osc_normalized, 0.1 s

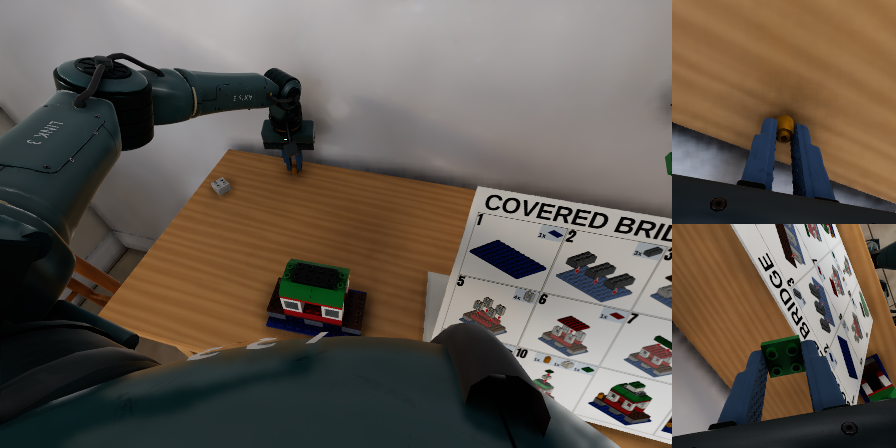R 440 -205 332, 1 1 -100, -99 16 -1, 31. L 616 346 25, 14 5 -99, -34 94 0, 14. Base. Head 22 50. Camera 100 28 513, 59 24 -77, 37 -93 0

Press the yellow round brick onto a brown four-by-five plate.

[0.000, 0.000, 0.000, 0.000, 0.000, 0.000, 1.00, -0.025, -0.037, 0.056, -0.005, 0.013, 0.069, 0.99, 0.000, 0.000, 0.000, 0.000, 0.000]
